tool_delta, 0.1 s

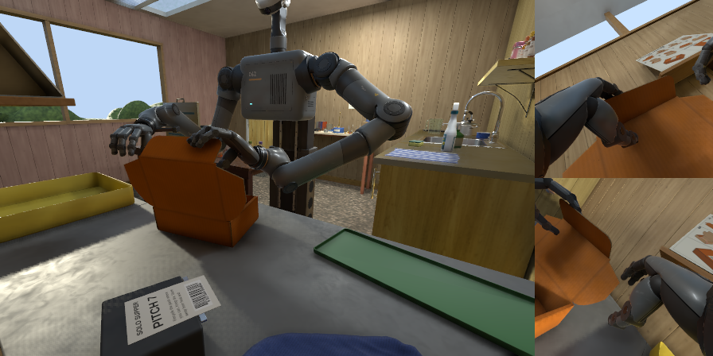R -381 136 692, 3 82 -57, 4 -57 -82, 71, tips 17 3 123, 28 91 124, 6 91 125, -17 91 121. L -156 110 571, -77 31 -56, 24 95 20, 61, tips 16 -9 124, 27 -89 124, 6 -85 125, -16 -85 121. Base. Camera 339, 0 27 96, 100 -1 0

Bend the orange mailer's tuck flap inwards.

R500500500500500500501t500500500i500500500m500500500r500500500 L500503502499500500497t500501500i499508501m500501500r499499500 B500500500
